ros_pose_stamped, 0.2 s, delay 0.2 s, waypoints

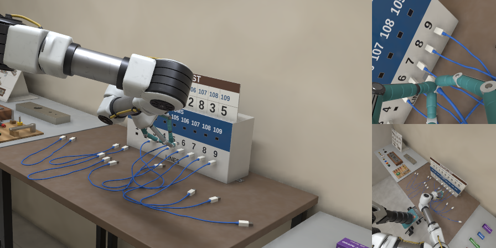R 602 -200 139, 74 -3 -68, -68 3 -74, 4, tips 0 -3 195, 11 2 199, -11 2 199. Base. Camera -512 -1253 646, 72 64 -28, 68 -73 7
pose: {position: {x: 0.6015, y: -0.2004, z: 0.1389}, orientation: {x: -0.633, y: 0.662, z: -0.291, w: 0.278}}
gripper: {position: 0.0038}
thumb: {thumb_x: 0.0000, thumb_y: -0.0028, thumb_z: 0.1954}
index: {index_x: 0.0111, index_y: 0.0021, index_z: 0.1989}
middle: {middle_x: -0.0107, middle_y: 0.0021, middle_z: 0.1989}
base: {forward: 0.0000, left: 0.0000, turn_left: 0.000}

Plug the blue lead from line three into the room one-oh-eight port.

pose: {position: {x: 0.6755, y: -0.2371, z: 0.1648}, orientation: {x: -0.635, y: 0.656, z: -0.294, w: 0.283}}
gripper: {position: 0.0259}
thumb: {thumb_x: 0.0000, thumb_y: 0.0110, thumb_z: 0.1896}
index: {index_x: -0.0199, index_y: -0.0120, index_z: 0.1838}
middle: {middle_x: 0.0204, middle_y: -0.0119, middle_z: 0.1838}
base: {forward: 0.0002, left: 0.0000, turn_left: 0.000}
